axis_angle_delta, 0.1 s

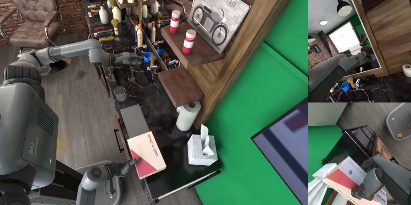R 420 -91 1033, 96 29 0, -1 0 -100, 46, tips 17 15 124, 26 77 125, 6 78 125, -15 78 121. L 503 408 1180, 47 -4 -88, -80 -44 -41, 4, tips 71 -87 86, 29 -105 120, 6 -110 128, -18 -104 122. Camera 411 -299 1851, 18 54 -83, 96 -26 4

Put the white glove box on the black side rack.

right position: -0.8 -4.0 -3.5; rotation: 0.12 0.06 -0.99 0.4; gripper: 3.2; thumb: 0.1 1.5 -0.2; index: -0.1 -1.0 -0.1; middle: 0.0 -0.5 -0.1; ring: 0.0 -0.3 0.0
left position: 0.0 0.0 0.0; gripper: 0.4; thumb: 0.0 0.0 0.0; index: 0.0 0.0 0.0; middle: 0.0 0.0 0.0; ring: 0.0 0.0 0.0
